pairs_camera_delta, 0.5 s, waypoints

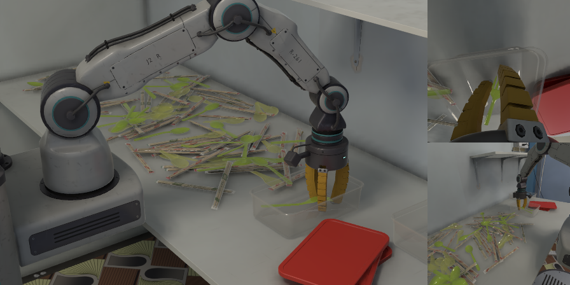R 236 128 1514, 3 91 42, 68 29 -68, 26. Camera 768, -3 -91 -41

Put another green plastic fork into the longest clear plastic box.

position x=+0 y=+0 z=+0 grip=+15
